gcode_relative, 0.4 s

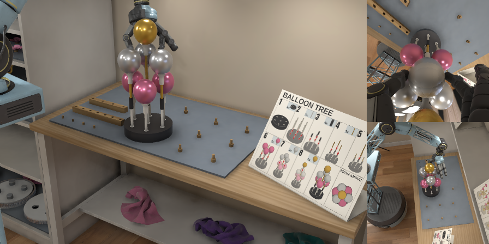R 744 47 335, -21 -31 -92, 76 -65 4, 84, tips 0 -57 176, 30 113 166, 0 50 178, -30 113 166. Camera -535 -1323 910, 67 61 -43, 68 -74 0

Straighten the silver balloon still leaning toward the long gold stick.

G91 G1 X12.7 Y2.0 Z-2.0 A-0.4 B3.7 C0.0 S81.4
M100 (index) 0.0 3.9 -3.6
M100 (ring) 0.0 3.3 -2.3
